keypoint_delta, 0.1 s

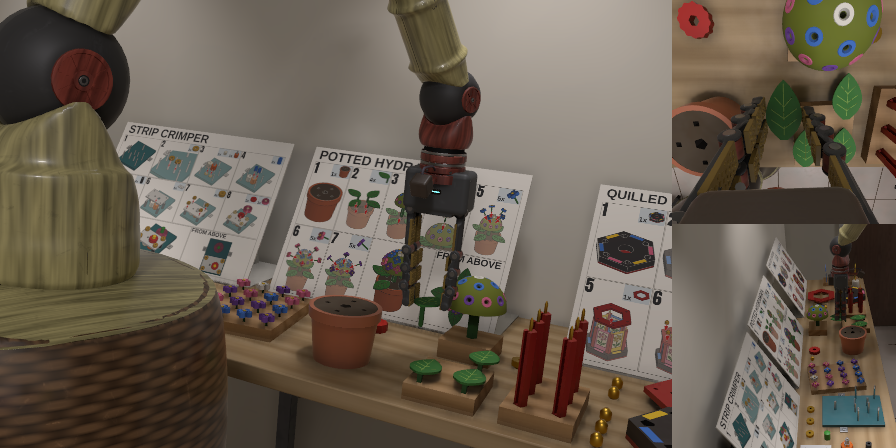R 159 299 1068, 1 100 2, 91 0 -41, 39. Base. Camera 412, 2 19 98, 100 -8 0

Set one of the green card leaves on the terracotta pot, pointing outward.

R454477524504501502496501506 B500500500
